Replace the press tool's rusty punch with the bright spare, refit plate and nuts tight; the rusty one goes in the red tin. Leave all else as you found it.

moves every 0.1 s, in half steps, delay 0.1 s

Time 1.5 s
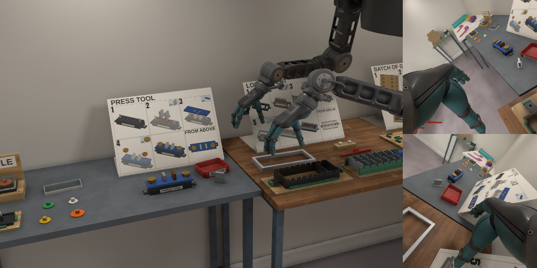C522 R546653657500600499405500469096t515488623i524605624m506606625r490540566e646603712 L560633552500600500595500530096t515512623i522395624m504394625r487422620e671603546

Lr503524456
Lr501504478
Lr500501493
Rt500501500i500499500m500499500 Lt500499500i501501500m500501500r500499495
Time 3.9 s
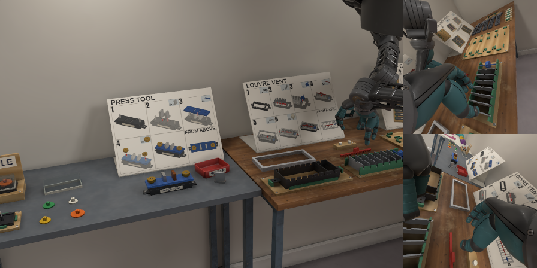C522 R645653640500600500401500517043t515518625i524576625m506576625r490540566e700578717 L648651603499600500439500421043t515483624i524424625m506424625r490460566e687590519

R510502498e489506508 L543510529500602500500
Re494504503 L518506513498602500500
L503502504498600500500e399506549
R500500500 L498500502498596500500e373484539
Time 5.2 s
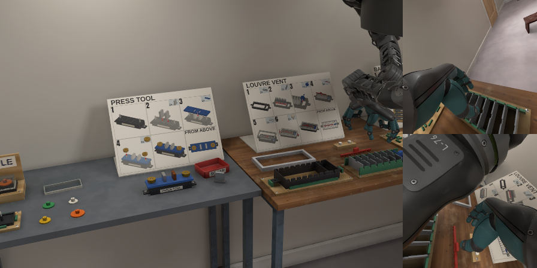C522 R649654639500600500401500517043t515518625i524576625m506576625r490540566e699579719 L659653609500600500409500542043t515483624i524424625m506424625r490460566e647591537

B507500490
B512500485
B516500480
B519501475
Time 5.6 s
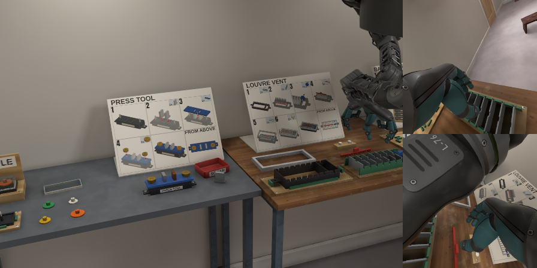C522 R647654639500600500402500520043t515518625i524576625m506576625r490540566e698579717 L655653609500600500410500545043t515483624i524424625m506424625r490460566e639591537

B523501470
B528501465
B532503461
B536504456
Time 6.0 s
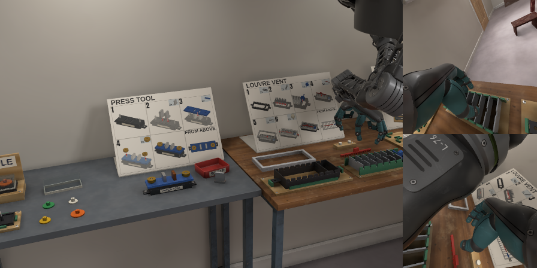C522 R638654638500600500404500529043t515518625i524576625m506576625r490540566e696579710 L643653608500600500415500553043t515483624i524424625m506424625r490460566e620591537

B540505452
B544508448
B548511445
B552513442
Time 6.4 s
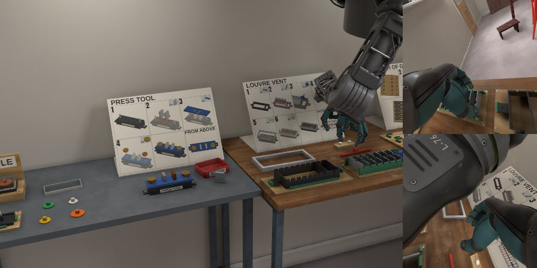C522 R625654637500600500408500540043t515518625i524576625m506576625r490540566e692579702 L627653606500600500422500563043t515483624i524424625m506424625r490460566e598591538

B556516439
B558520436
B561524433
B563528431
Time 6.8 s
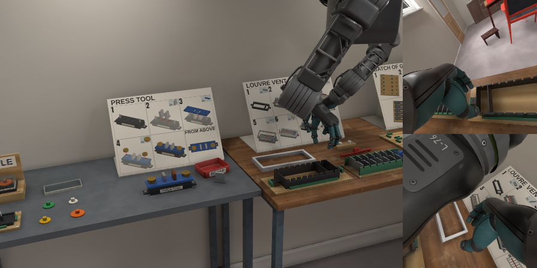C522 R603654632500600500418500558043t515518625i524576625m506576625r490540566e680579681 L598653602500600500436500577043t515483624i524424625m506424625r490460566e552591542

B564532429
B564537427
R500500500 B563541426
B562545426
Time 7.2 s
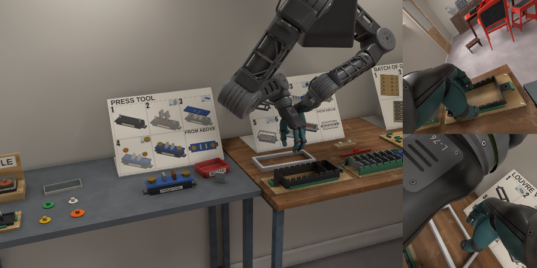C522 R578654627500600500432500573043t515518625i524576625m506576625r490540566e663579657 L568653598500600500453500588043t515483624i524424625m506424625r490460566e509591548

B560549426
B558553425
B555555425
B551557426
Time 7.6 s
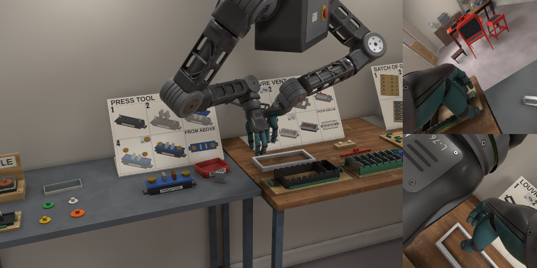C522 R552654620500600500449500586043t515518625i524576625m506576625r490540566e642579630 L536653594500600500473500596043t515483624i524424625m506424625r490460566e468591557

B546559427
B542560428
B538559430
B533558432
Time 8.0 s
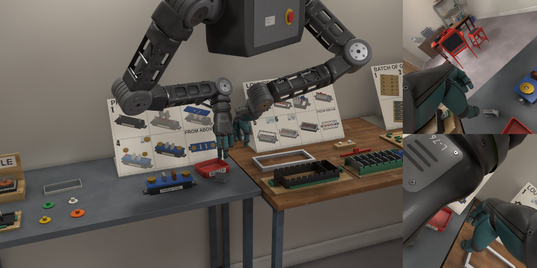C522 R528654612500600500469500595043t515518625i524576625m506576625r490540566e619579603 L506653590500600500494500600043t515483624i524424625m506424625r490460566e433591568

B528557434
B524555437
B520553440
B516549443
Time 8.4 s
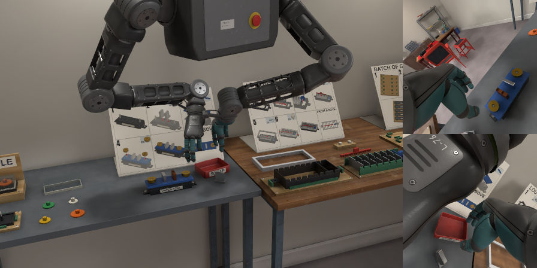C522 R508654605500600500487500599043t515518625i524576625m506576625r490540566e596579578 L482653587500600500513500599043t515483624i524424625m506424625r490460566e407591578

B513546446
B510542450
B508538455
L500500500 B506534459
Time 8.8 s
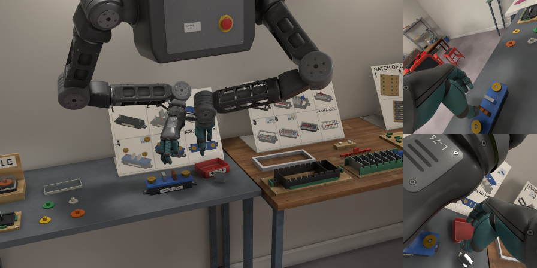C522 R493654598500600500502500600043t515518625i524576625m506576625r490540566e578579559 L466653585500600500528500596043t515483624i524424625m506424625r490460566e391591587

B504530463
B502526467
B501521472
B501517478
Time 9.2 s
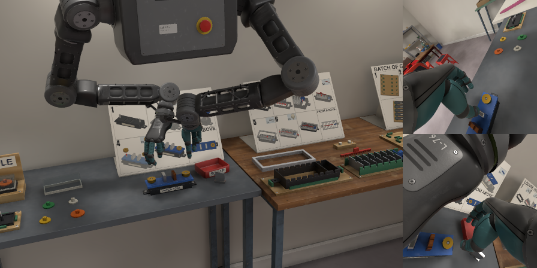C522 R485654594500600500513500599043t515518625i524576625m506576625r490540566e566579547 L455653584500600500538500593043t515483624i524424625m506424625r490460566e382591593

B501513483
B500510487
B500506492
hold
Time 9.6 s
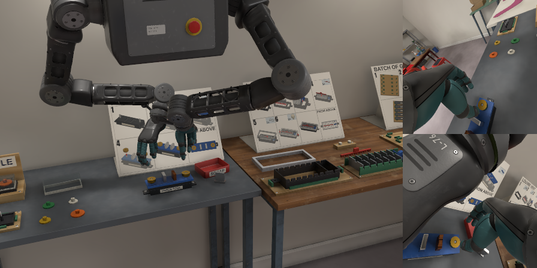C522 R481654593500600500517500599043t515518625i524576625m506576625r490540566e561579543 L451653583500600500542500591043t515483624i524424625m506424625r490460566e379591595

hold
hold
hold
hold
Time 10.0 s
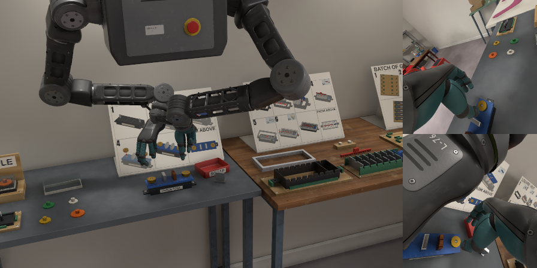C522 R481654592500600500518500598043t515518625i524576625m506576625r490540566e561579542 L451653583500600500542500591043t515483624i524424625m506424625r490460566e379591595

hold
hold
E504502
E524509
E553521
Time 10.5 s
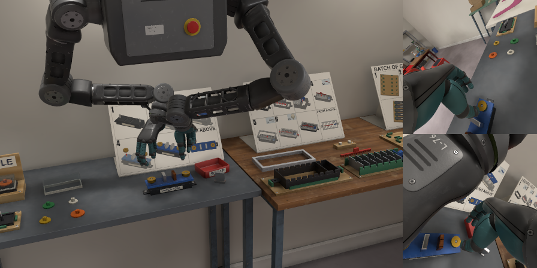C522 R481654592500600500518500598043t515518625i524576625m506576625r490540566e561579542 L451653583500600500542500591043t515483624i524424625m506424625r490460566e379591595

E581532
E593537
E582533
E554522
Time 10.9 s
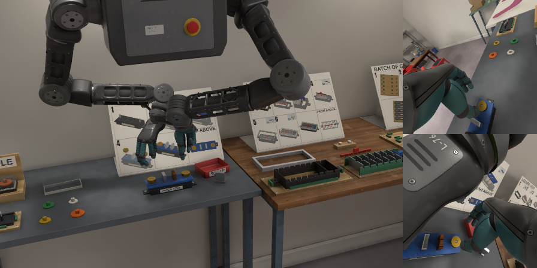C522 R481654592500600500518500598043t515518625i524576625m506576625r490540566e560579542 L451653583500600500542500591043t515483624i524424625m506424625r490460566e379591595

hold
hold
hold
hold
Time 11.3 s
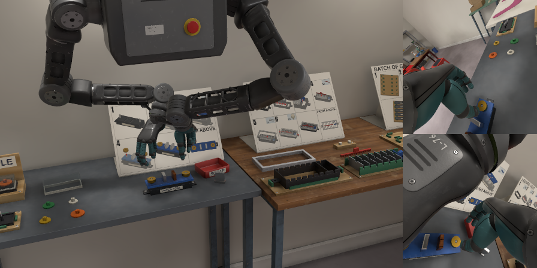C522 R481654592500600500518500598043t515518625i524576625m506576625r490540566e560579542 L451653583500600500542500591043t515483624i524424625m506424625r490460566e379591595

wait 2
R501506496t500502500 L502506499t500498500i500501500
R502514492500498500500t501511498i500496499m500496499r500500499 L506514495500498500500t500490498i500505499m500504499r500500499
R502528492t500502500i500497500m500497500r500500499 L507528496t500497500i500503500m500502500r500501500
R502540494500498500500t501512498i500494500m500494499 L505540497500498500500t501488498i500506499m500506499r500500499
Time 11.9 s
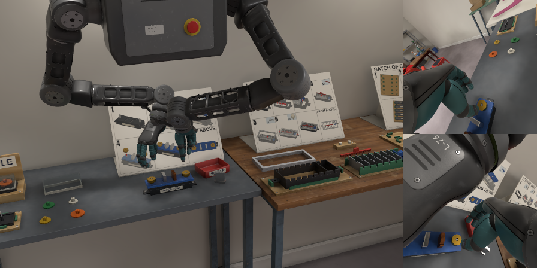C522 R481657591500600500517500599034t516524624i524574625m506574625r490540566e561579543 L452656583500600500542500591034t515477623i524427625m506427625r490460566e380591595

R501548498t499496501i500500501m500500501r500500501 L502548499t500503501i500499501m500500501r500500501
R501552498r500500501 L501550498
R500550500 L500550500
R500544500 L500546500
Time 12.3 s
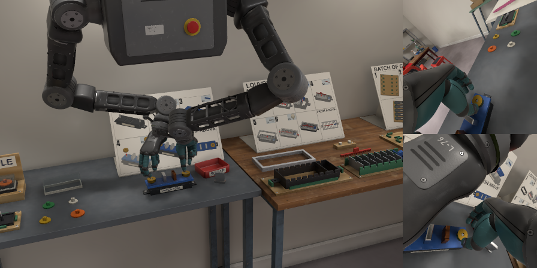C522 R481666591500600500516500599036t515522624i524573626m506573626r490540566e559582544 L452665583500600500541500591036t515478624i524427626m506427626r490460566e382593594

R500532500 L500534500
R500520500 L500520500
L500510500
hold
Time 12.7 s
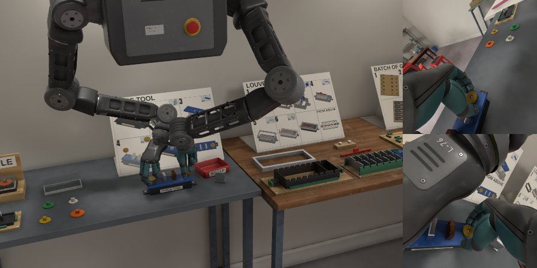C522 R481672591500600500516500599038t515520625i524573626m506573626r490540566e557584546 L452672583500600500541500591037t515479624i524427626m506427626r490460566e384594593

R500500500 L500500500
hold
Rt500507500i500493500m500493500 Lt500494500i500507500m500507500
R499500502500498500500t500505499i500497499m500498499 Lt500489500m500511500
Rt501516496i499492498m500492497r500500498 L499498498500498500500t500493500i500507500m500506500
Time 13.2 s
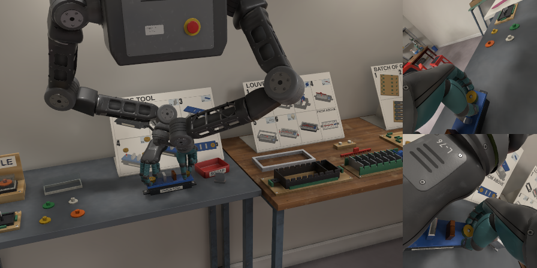C522 R481672591500600500516500599029t515525625i524569625m506569626r490540566e557584546 L452672582500600500541500591027t515474625i524432626m506433626r490460566e384594593

Rt500505500i500495500m500495500r500500499 Lt500496500i500507500m500505500
R500500500500498500500t500497501i500497501m500497501r500499500 L499500498500498500500t501488496i499508498m500506497r500500498
Rt501503499i500499500m500499500r500500501 L500500500500498500500t503473490i498513495m500512494r500500497
R500500500500492500500t502519494i499494498m500494497r500500498 L500500500500492500500t503471489i498513495m500512494
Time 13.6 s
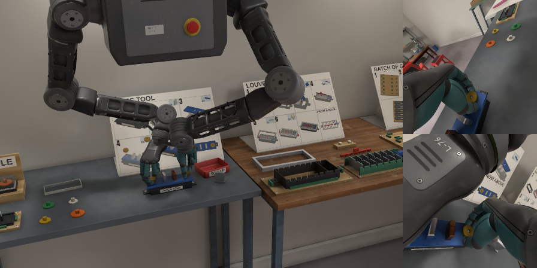C522 R481672591500600500515500599026t515525624i524566626m506566625r490540566e558584546 L452672582500600500540500592022t515473624i524435626m506436625r490460565e383594592

R500500500500472500500t504533487i498488495m499489494r500500497 L501500498500472500500t503475491i498511496m500510495r500500497
R499500502500452500500t504533486i498485495m499487494r500500497 L499498498500452500500i498512496r500500497
R499500502500434500500t503533486i498483494m500485494r500500497 L499498498500434500500t504472489i498513495m499512495
R499498504500424500500r500500497e575500572 L499498498498424499500t504468487i498515495m499513494r500500497
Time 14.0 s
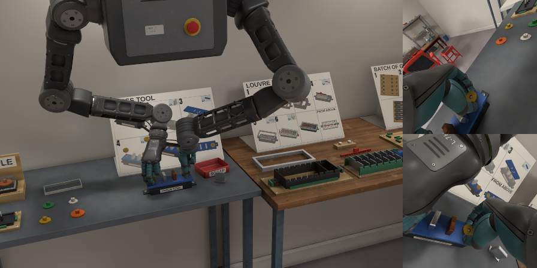C522 R481672591500600500491500600021t517530623i523567625m505565624r490540563e563584550 L452672582500600500517500599021t515472624i524435625m506436625r490460562e380594589

R499500504500420500500 L499498498498420499500t505465485i498516494m499515493
R497500503500424500500r500501497 L499498498500424500500r500499497
R498500501500452500500 L499498498500452500500i497516494r500499497
L499498498501480498500
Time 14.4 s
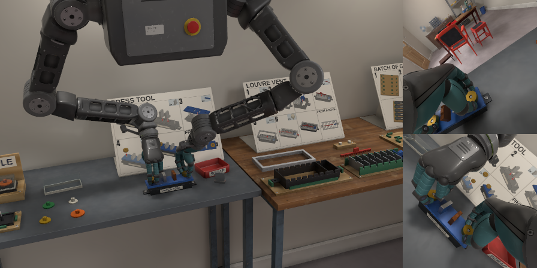C522 R482672591501600500440500580021t517529624i524566625m507564624r490541559e578583567 L452672583500600500463500593020t514471624i525436625m505436625r490459558e369593576

R498500501500496500500r500501498
L499498498500500500500r500499499
hold
Rt501533486r500501499
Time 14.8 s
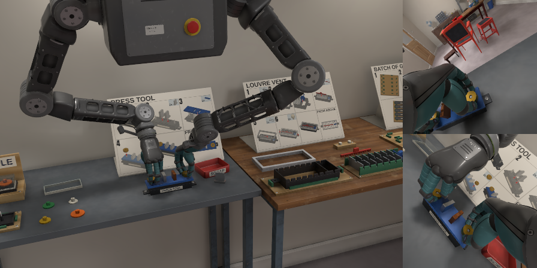C522 R482672591501600500438500579021t517529624i524566625m507564624r490542557e579583568 L452672583500600500461500592020t514471624i524436625m505436625r490458556e369593576

Rt500526491i498488497m499490496 L499498496t504473490i498513496m500511495r500499500
R498502508t500509498i499496499m500496499 L498500491t501491498i499504499m500504499r499500500
R497502516t500499500i500501500m500501500r500499501 L496502484t500501500i500499500m500499500r500501500
R498504522t500498500i500504500m501504500 L496502480t500503500i500496500m500497500r500501500
R496504526t499498499i500506500m500507500 L495504475t501502499i500493500m500494500
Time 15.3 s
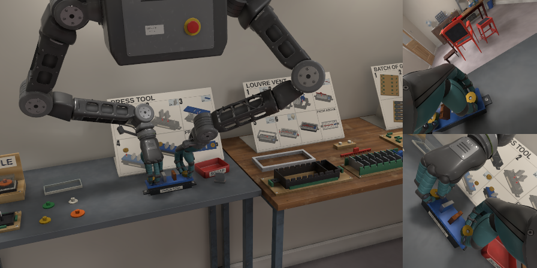C522 R481672593500600500438500579029t518522625i524567625m507565624r490542557e579584569 L452672581500600500461500592028t512478625i524435625m505436625r490458556e368593575

R495502530t498496499i500507500m500508501r500499504 L496504470t503504499i500491500m501490500r500501504
R492500535t498499499m500506501r500499505 L498502464t504501499r500501505
R482500532t498503500i500503501m500504501r500499506 L507500462m501495501r500500507
R474500524t499507500r500499505e483518514 L518500466t503492500r500501506
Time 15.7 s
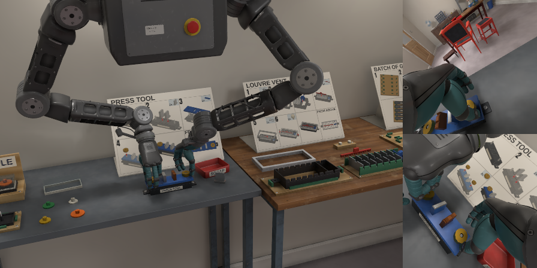C522 R481672598501600500438500579046t514512624i524573625m507573625r490541561e578585571 L451672576500600501461499592047t515489624i524427625m506427625r490459560e367593573

R470500510t502510499 L528500477t500489500
R469498499t506512500r500500502 L533498489t495486500
R472498483t510511500 L532498505t491488500r500500501
R479498471t511507501 L533498514t487487499
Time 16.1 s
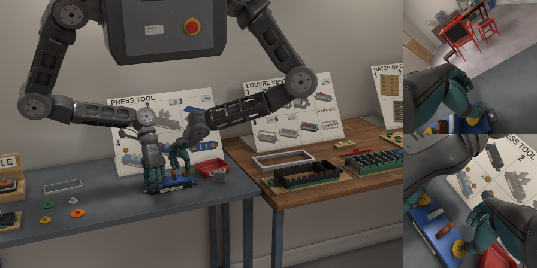C522 R475672600501600501438500578039t507520623i524574626m507574625r490540565e575588572 L454672573499600500460499592046t528487624i524426625m506426626r490460565e369594571

R496500463498502501500t511501501 L529498521t483487499
R514502469t506497501 L524498526
R527502481t503495501 L516498532t478492499
R532500491t500495500 L505500531t475496499
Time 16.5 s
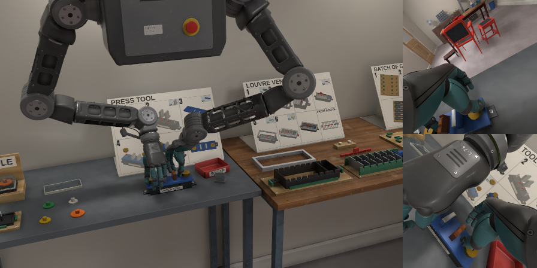C522 R474672593500600500439500579035t520524624i524574626m507574625r490540566e574587568 L454672576498600499460500592031t532472623i524426625m506426626r490460566e371595574

R534498504t497495500 L499500523t473501499
R533500516t494496500 L494500515t471506499
R527500527t493497500 L496500505t472510499
R519500535t491499500 L501498498t473513499
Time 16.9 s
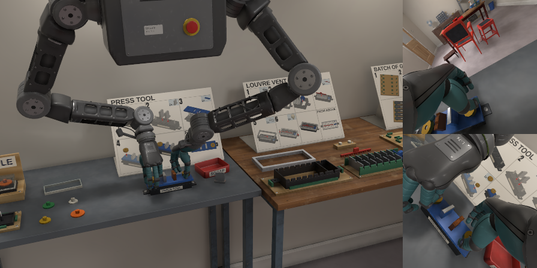C522 R479672593500600499439500579044t521515625i524574626m507574625r490540566e578585570 L451673576499600499460500592028t519469622i524426625m506426626r490460566e368593573

R505498539t490503500 L511498491t476514499
R491498537t492508499 L520498489t479513498
R481498528t496512499 L530498490t481512498
R474498517t501514499 L538498497
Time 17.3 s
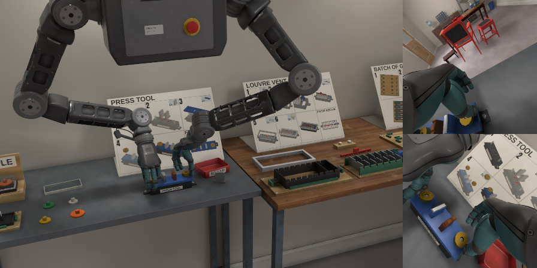C522 R478672599500600500439500579048t506511624i524574626m507574625r490540566e577586572 L451673572498600499460500592042t513483624i524426625m506426626r490460566e367593571

R473498500t507514500 L546498505
R475498486t512512500 L547498516t479501497
R487498473t513506501e486506490 L541498531t477501497
R500500471t511498501 L525500543t482509498
